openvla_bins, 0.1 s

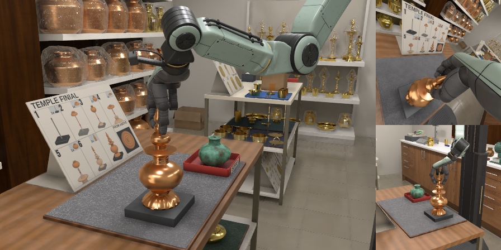R -68 -2 884, -1 96 27, -27 -26 93, 36, tips 20 28 148, 31 84 149, 8 83 150, -13 49 73. Camera 476, 1 -97 -26

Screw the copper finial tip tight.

128 128 128 128 107 122 78 128 128 128 128 128 128 128 128 128 128 128 130
